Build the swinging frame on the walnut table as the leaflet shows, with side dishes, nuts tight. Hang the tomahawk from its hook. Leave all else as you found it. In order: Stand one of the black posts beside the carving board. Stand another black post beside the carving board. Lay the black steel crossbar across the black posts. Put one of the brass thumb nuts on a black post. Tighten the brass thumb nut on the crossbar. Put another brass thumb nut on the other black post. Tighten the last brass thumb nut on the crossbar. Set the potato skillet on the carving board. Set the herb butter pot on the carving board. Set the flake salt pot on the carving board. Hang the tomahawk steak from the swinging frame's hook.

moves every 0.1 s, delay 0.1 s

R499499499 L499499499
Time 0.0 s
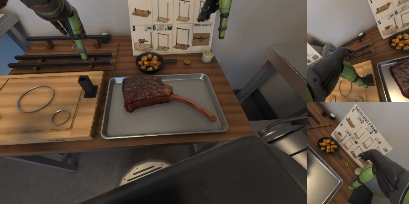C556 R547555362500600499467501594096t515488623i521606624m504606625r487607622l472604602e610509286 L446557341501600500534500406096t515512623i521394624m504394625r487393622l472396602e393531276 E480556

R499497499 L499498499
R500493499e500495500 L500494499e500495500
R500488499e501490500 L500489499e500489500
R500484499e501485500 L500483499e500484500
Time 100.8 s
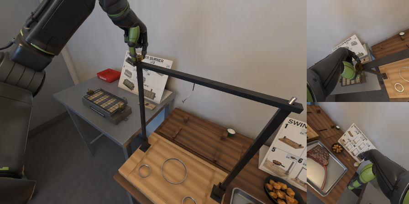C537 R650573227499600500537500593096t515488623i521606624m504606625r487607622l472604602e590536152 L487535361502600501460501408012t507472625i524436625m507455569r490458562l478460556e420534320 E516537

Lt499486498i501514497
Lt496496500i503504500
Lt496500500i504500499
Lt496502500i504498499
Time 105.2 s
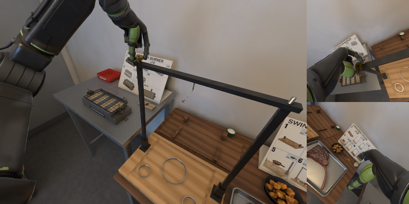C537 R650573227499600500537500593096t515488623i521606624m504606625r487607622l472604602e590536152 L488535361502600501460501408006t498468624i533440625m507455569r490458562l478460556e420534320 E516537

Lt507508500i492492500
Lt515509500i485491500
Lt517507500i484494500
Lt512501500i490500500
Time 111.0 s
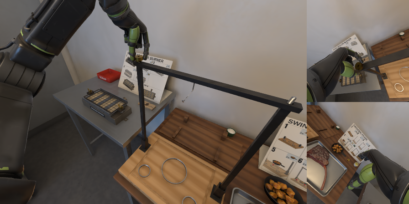C537 R650573227499600500537500593096t515488623i521606624m504606625r487607622l472604602e590536152 L488535361502600501460501408006t499468624i531440626m507455569r490458562l478460556e420534320 E516537

Lt506507500i495492500
Lt514509500i487491500
Lt517508500i483494500
Lt513502499i488499499
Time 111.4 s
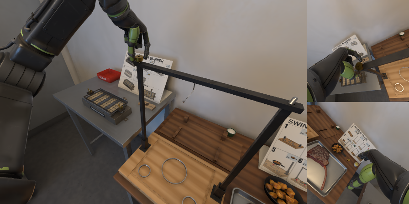C537 R650573227499600500537500593096t515488623i521606624m504606625r487607622l472604602e590536152 L488535361502600501460501408018t507476624i523431625m507455569r490458562l478460556e420534320 E516537

Lt507495499i495505499
Lt502489498i500511498
Lt501488498i502513498
Lt498490498
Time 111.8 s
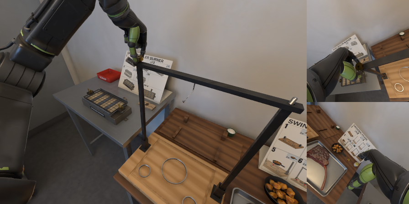C537 R650573227499600500537500593096t515488623i521606624m504606625r487607622l472604602e590536152 L488535361502600501460501408014t516473624i515433625m507455569r490458562l478460556e420534320 E516537

Lt497490498
Lt496490498i503511497
Lt495489498i505511497
Lt495488498i506512497
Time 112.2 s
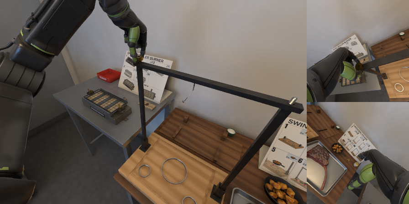C537 R650573227499600500537500593096t515488623i521606624m504606625r487607622l472604602e590536152 L487535361502600501460501408014t513473624i517434625m507455569r490458562l478460556e420534320 E516537

Lt495486498i505513497
Lt497485499i504514497
Lt498485499i502514497
hold
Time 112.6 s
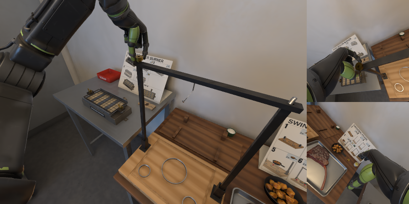C537 R650573227499600500537500593096t515488623i521606624m504606625r487607622l472604602e590536152 L488535361502600501460501408008t503469624i527438625m507455569r490458562l478460556e420534320 E516537

Lt496499500i503502500
Lt496502500i504498500
Lt497503500
Lt503506500i498494500
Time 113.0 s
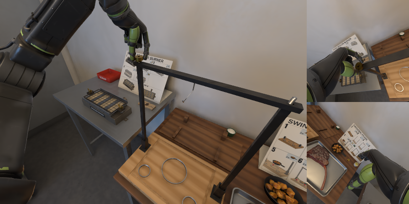C537 R650573227499600500537500593096t515488623i521606624m504606625r487607622l472604602e590536152 L488535361502600501460501408006t498468624i532439625m507455569r490458562l478460556e420534320 E516537

Lt511509500i490492500
Lt517508500i484492500
Lt516504499i486496499
Lt509498499i492502499
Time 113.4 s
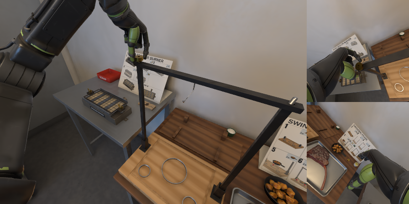C537 R650573227499600500537500593096t515488623i521606624m504606625r487607622l472604602e590536152 L488535361502600501460501408019t511476625i520430625m507455569r490458562l478460556e420534320 E516537

Lt504492499i498509499
Lt501488498i501512498
Lt498490498i501512498
Lt497490498i502511497
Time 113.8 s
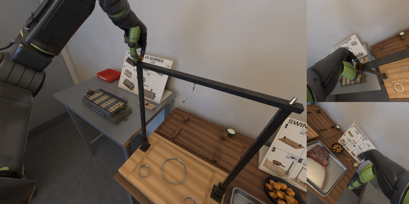C537 R650573227499600500537500593096t515488623i521606624m504606625r487607622l472604602e590536152 L487535361502600501460501408014t517473624i515434625m507455569r490458562l478460556e420534320 E516537

Lt496490498i503511497
Lt496489498i505511497
Lt495488498i505512497
Lt495486498i505512497
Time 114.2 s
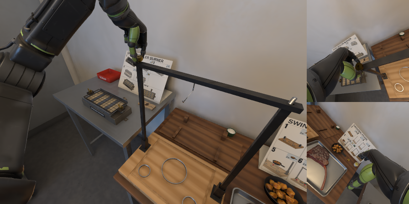C537 R650573227499600500537500593096t515488623i521606624m504606625r487607622l472604602e590536152 L487535361502600501460501408014t512473624i519435625m507455569r490458562l478460556e420534320 E516537

Lt496486498i504513497
Lt498485498i503514497
Lt500486498
Lt496497500i503503500
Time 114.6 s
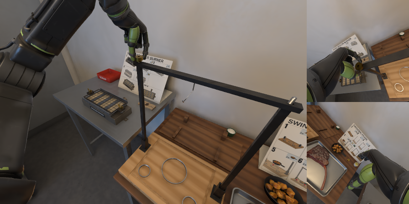C537 R650573227499600500537500593096t515488623i521606624m504606625r487607622l472604602e590536152 L487535361502600501460501408007t502468624i528439625m507455569r490458562l478460556e420534320 E516537

Lt496500500i504500500
Lt496502500i504498500
Lt500504500i500496500
Lt508508500i493492500
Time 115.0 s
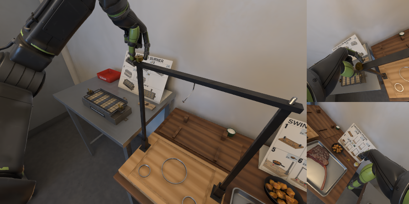C537 R650573227499600500537500593096t515488623i521606624m504606625r487607622l472604602e590536152 L488535361502600501460501408007t497469624i533439625m507455569r490458562l478460556e420534320 E516537

Lt515509500i485492500
Lt517507500i484494500
Lt512501499i490500499
Lt505494499i496506499
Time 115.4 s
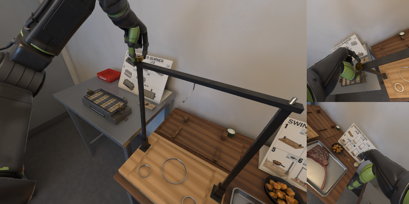C537 R650573227499600500537500593096t515488623i521606624m504606625r487607622l472604602e590536152 L488535361502600501460501408020t514477624i517430625m507455569r490458562l478460556e420534320 E516537

Lt501489498i500511498
Lt500488498i501512498
Lt498490498
Lt497490498i503511497
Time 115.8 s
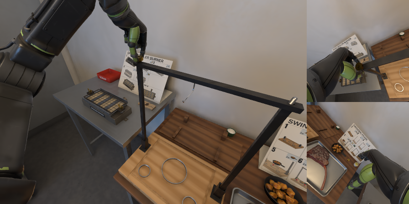C537 R650573227499600500537500593096t515488623i521606624m504606625r487607622l472604602e590536152 L488535361502600501460501408014t516473624i515434625m507455569r490458562l478460556e420534320 E516537

Lt495490498i504511497
Lt495489498i506512497
Lt495487498i506512497
Lt496486498i505513497
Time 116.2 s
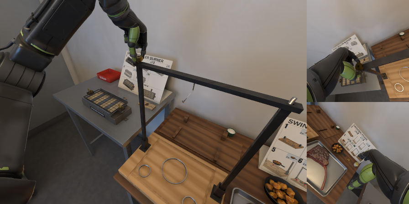C537 R650573227499600500537500593096t515488623i521606624m504606625r487607622l472604602e590536152 L487535361502600501460501408013t510473624i520435625m507455569r490458562l478460556e420534320 E516537

Lt497485499i503513497
Li501514497
Lt501487499
Lt496499500i503501500
